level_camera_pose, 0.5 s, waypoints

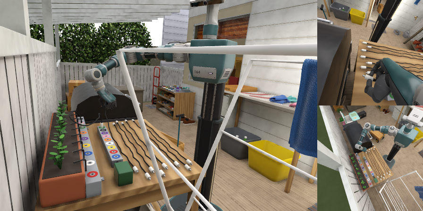R -288 326 1112, -22 95 21, 98 22 3, 2, tips 18 34 106, 18 57 108, 7 45 62, -10 43 56, -22 42 50. Base. Camera 421, 2 25 97, 100 -6 0
R428582528478595521598522503002t500500500i500500500m500500500r500500500l500500500 B500500500

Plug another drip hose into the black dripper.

R426567526455589502579541455000t500505497i501494497m500499501
